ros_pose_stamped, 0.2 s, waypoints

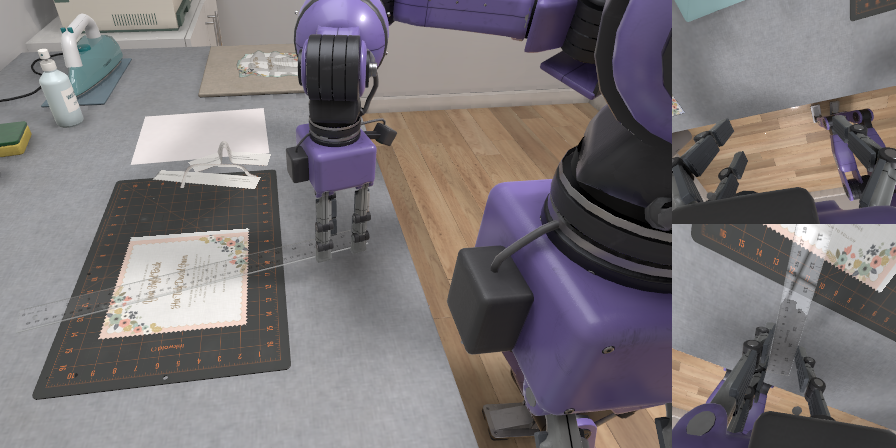R 554 -15 842, -1 0 -100, 23 -97 0, 37. L 486 372 1003, 0 0 -100, 0 -100 0, 128. Camera 617 496 1286, -10 -77 -64, -99 12 1
right_pose: {position: {x: 0.5543, y: -0.0146, z: 0.8419}, orientation: {x: -0.993, y: -0.117, z: 0.004, w: 0.001}}
right_gripper: {position: 0.0368}
left_pose: {position: {x: 0.4859, y: 0.3718, z: 1.0034}, orientation: {x: -1.000, y: 0.000, z: 0.000, w: 0.000}}
left_gripper: {position: 0.1280}

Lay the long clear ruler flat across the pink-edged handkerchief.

right_pose: {position: {x: 0.5802, y: -0.0131, z: 0.8319}, orientation: {x: -0.999, y: -0.047, z: -0.001, w: 0.001}}
right_gripper: {position: 0.0255}
left_pose: {position: {x: 0.4859, y: 0.3720, z: 1.0033}, orientation: {x: -1.000, y: 0.000, z: 0.000, w: 0.000}}
